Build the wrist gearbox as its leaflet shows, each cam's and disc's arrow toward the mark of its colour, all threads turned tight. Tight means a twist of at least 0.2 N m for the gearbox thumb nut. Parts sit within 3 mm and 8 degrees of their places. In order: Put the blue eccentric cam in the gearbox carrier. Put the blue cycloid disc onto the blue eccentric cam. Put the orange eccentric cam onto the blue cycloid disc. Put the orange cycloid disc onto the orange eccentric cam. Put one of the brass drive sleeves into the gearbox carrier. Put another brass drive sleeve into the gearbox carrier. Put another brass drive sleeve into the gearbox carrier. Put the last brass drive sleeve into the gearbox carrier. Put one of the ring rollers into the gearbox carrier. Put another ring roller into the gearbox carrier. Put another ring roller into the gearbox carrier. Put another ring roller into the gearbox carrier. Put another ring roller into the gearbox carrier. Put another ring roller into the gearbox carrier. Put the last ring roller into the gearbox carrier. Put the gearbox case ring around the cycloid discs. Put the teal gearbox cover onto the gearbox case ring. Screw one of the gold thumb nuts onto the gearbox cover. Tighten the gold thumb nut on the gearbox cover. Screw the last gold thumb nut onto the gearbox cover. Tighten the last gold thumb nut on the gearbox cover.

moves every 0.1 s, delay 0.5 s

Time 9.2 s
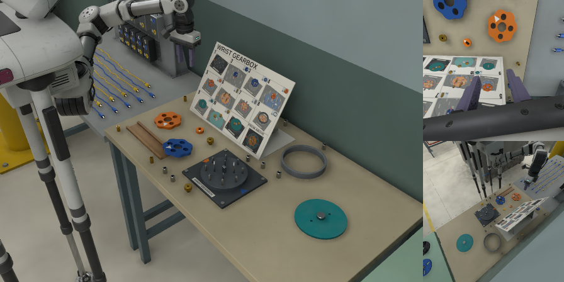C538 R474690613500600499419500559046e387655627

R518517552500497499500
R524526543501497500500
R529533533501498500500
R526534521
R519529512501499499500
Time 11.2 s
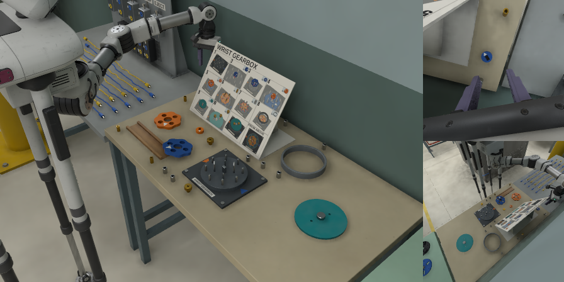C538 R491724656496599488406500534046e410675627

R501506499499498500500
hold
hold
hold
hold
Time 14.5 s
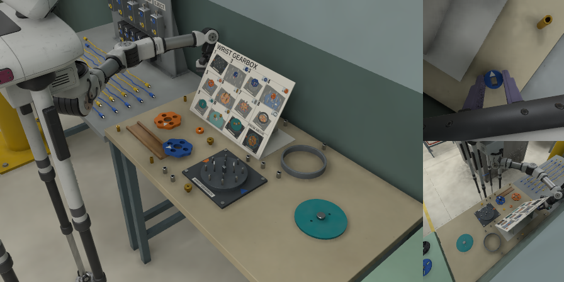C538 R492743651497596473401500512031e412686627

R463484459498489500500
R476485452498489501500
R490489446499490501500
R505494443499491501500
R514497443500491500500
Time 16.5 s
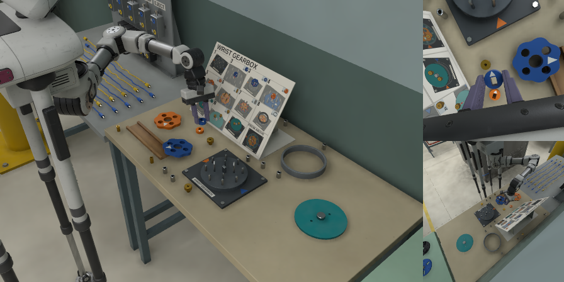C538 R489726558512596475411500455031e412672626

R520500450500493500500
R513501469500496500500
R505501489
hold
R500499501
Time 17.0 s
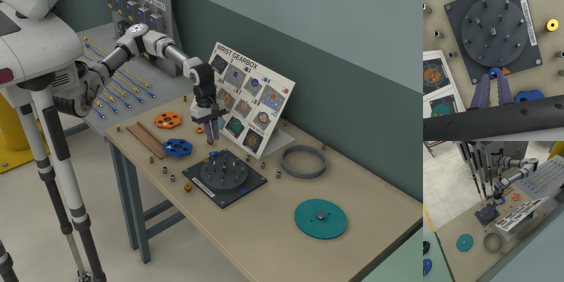C538 R500725530516596477418500442000e436667613

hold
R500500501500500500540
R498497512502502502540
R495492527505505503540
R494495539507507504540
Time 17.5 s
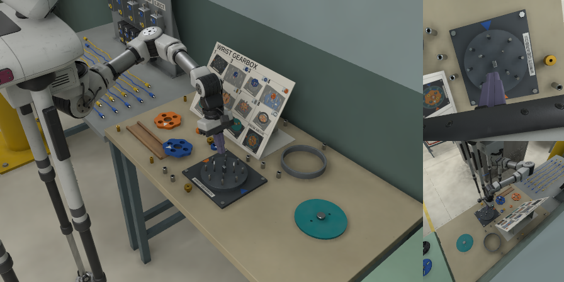C538 R504726519517596479421500438000e443666607

R493504545508508505534
R493515545508508506500
R493522543508508505500
R493526541508508505500
R494528539508508504500
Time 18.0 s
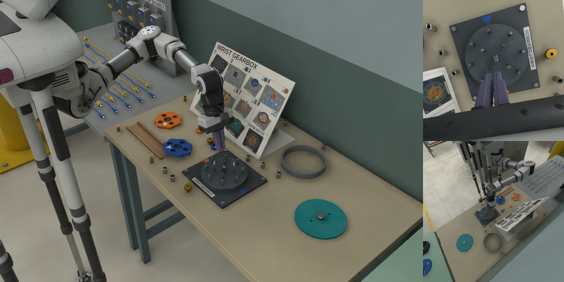C538 R503723526513597482419500442019e439664610

R496527530507506503500
R497523520505504502500
R499514510
R500506504
hold
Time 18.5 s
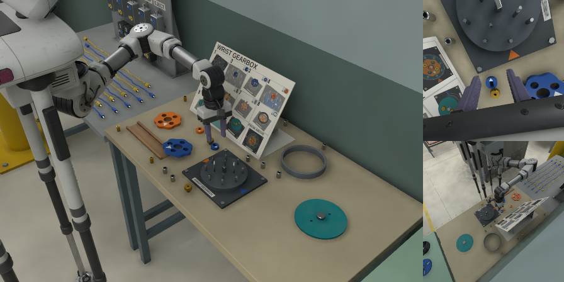C538 R499733548503600494411500454046e433667615

hold
hold
R500511500
R500522501
R500525501
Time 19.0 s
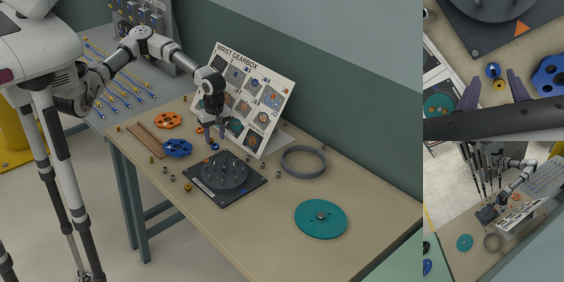C538 R498741555500600500409500458046e432669616

R501518501
R500509500
R500503500
hold
R500500500500500500460
R500500500500500500460
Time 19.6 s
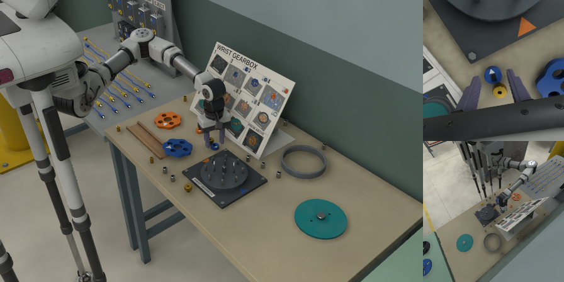C538 R498749556500600500409500459046e433673616

R500500500500500500460
hold
R500500500500500500460
R500500500500500500490
R500500500500500500490
R500500500500500500490
hold
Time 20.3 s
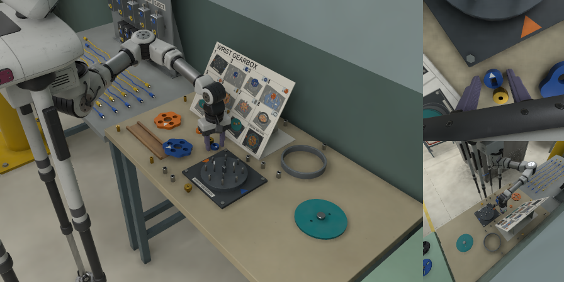C538 R498750556500600500409500459035e433673616

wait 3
R500493500
R500486500
R500476500
R500471498501499501500
R502469486500497501500
R505471472500495500500
R508475461500493500500
R509478455500492500500
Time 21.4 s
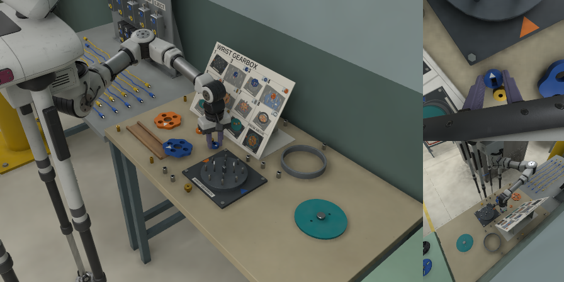C538 R498745556500600500409500459031e432671616

R509482452500491500500
R509485450500492500500
R510489449500492500500
R510494451500492500500
R507502461500494500500
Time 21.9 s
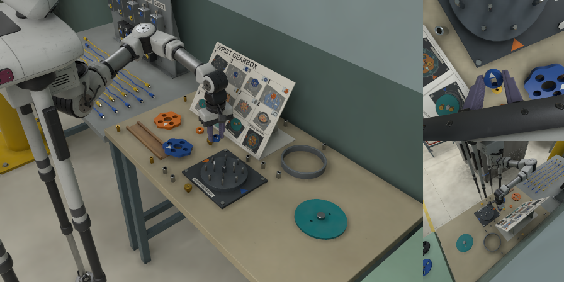C538 R501732544500600500413500451031e440663608

R505508473499496499500
R503508487499498499500
R501503495
R500500499500500500500
hold
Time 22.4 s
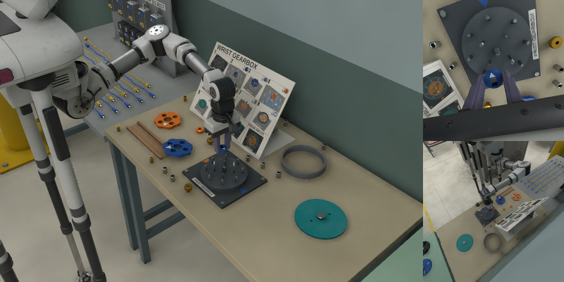C538 R506726519499600501420500439031e455660592

hold
R500511501500501500500
R500521500500502500500
R500522500
R500514500
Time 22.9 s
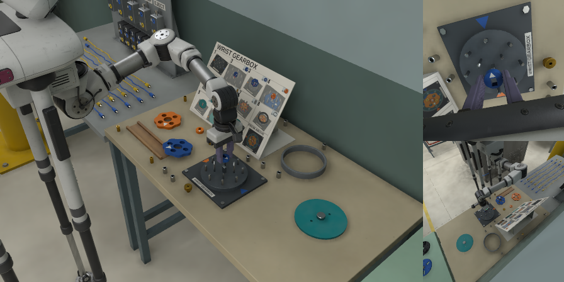C538 R507729514500600500422500437031e456661589

R501509500
R500509500
R500512500
R500515500
R500513500
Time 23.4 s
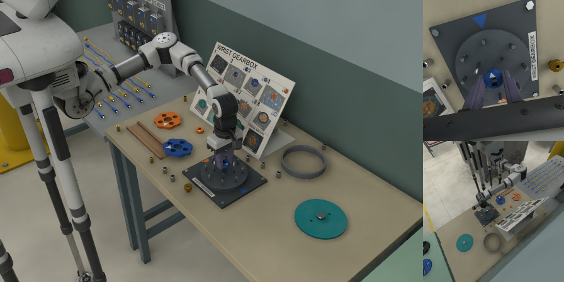C538 R507736514500600500421500439031e457665590

R500509500
hold
hold
hold
R500500499500500500510
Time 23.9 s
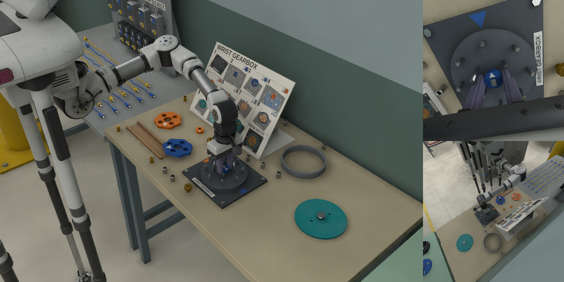C538 R507742514500600500421500439031e458668590

R500500499500500500507
hold
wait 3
R500499501
R500494501
R500486500
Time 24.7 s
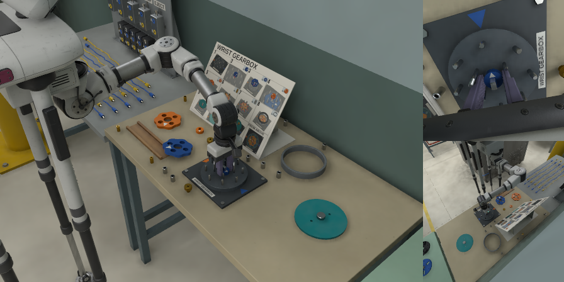C538 R507743514500600500421500439037e458668589

R500475500
R498468502
R488469511499499501500
R476476522498498502540
R466488532498497503540
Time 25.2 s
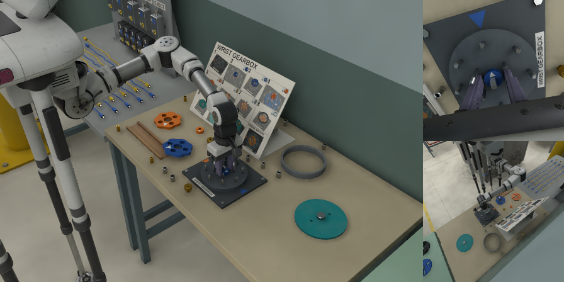C538 R507741514500600500421500439038e458667590

R461497536498497504540
R459504537498497504540
R458507537498497504540e460506538
R458510537498496504540e458508536
R459512537498496504540e456509533
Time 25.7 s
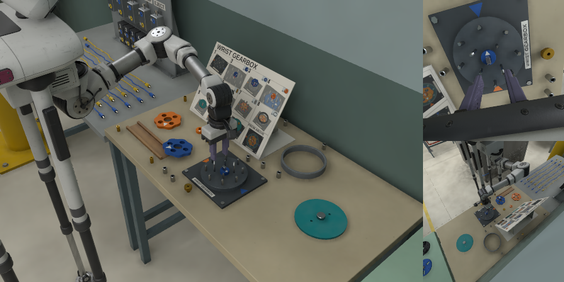C538 R498728522498600498422497437038e449660598

R460516536499497504532
R462518534498497504500
R470520527498497504500
R480519519498498503500
R490512509
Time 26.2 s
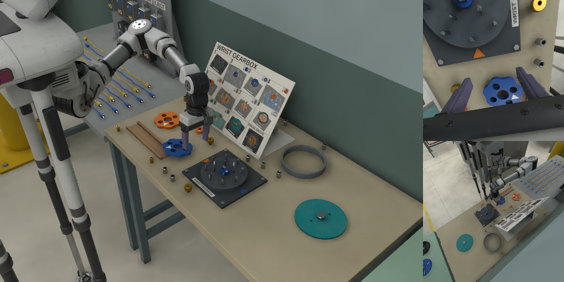C538 R478731540493600494427490433092e429662617

R497504503500500501500
hold
hold
R500506500
R500511500499499501500
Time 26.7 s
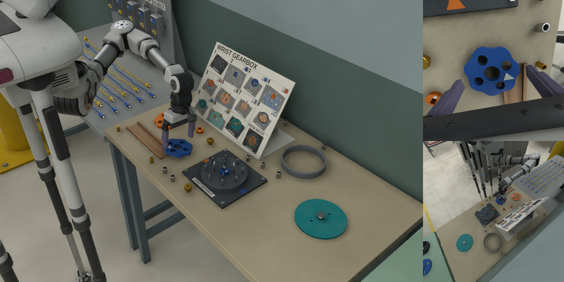C538 R464740552488599490430485430110e413667625

R499512500
R500510499499500500500
R499510499
R499511499
R499507499
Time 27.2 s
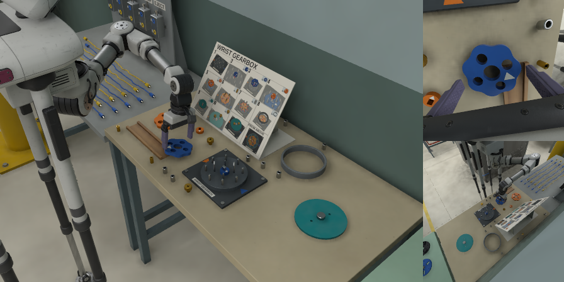C538 R464742552487599490430484430110e413669625

R499503499
hold
R500500500
hold
R500500500500500500488
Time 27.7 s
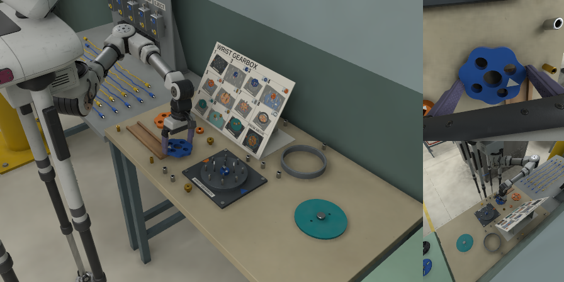C538 R464747551487599489430483430110e414671626

R500500500
hold
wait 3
R500497500501500499500
R500491500503500497500
R500482500506500493500
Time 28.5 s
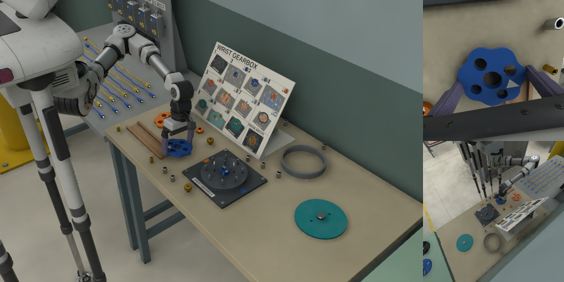C538 R464747551487599489430483430108e414671626

R500473500509500490500
R504470496508496491500
R512474490504489495500
R520481483501484499500
R525486478500481500500
R527488475500480500500
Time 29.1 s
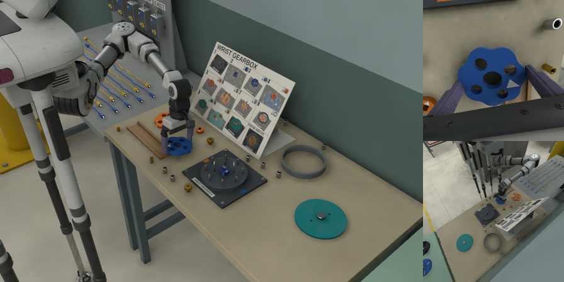C538 R464742551493600495429492430108e413665625

R528490475500480499500
R528491476500480499500
R528492476500480500500e530500479
R529492475500480500500e532513481
R529494475500480499500e531514480
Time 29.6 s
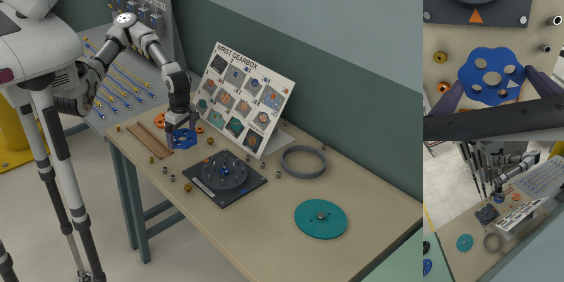C538 R474731543499600500451500413108e424656617

R529495475500480499500
R528496475500480500500
R529496474499480500500
R529497475500480499500
R527501476500482499500
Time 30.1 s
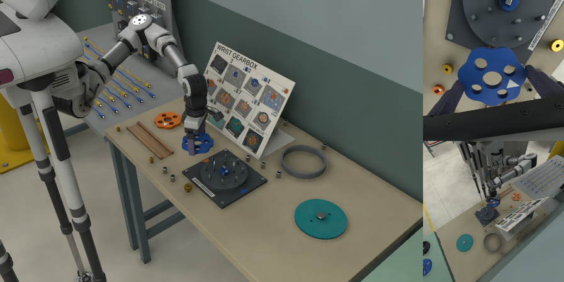C538 R487728532499600501480500402108e440658607

R524506479500484499500
R518508485500476500500
R509504492500460500500
R502500497500447499500
R500499500500441499500e499499501
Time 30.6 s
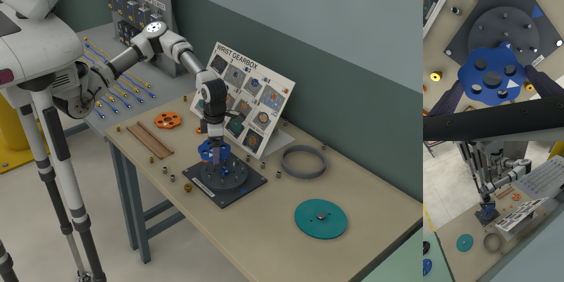C538 R501726519500600501516501401108e452657593

R500499501500453500500e501508504
R500500501500475500500
R500499500500493500500
hold
R500499500
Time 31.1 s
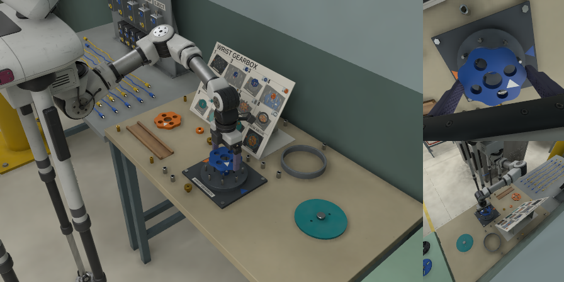C538 R507729514500600501571500430108e456656588

R500501501500500500500
R500507500
R500514500
R500520500
R500521500
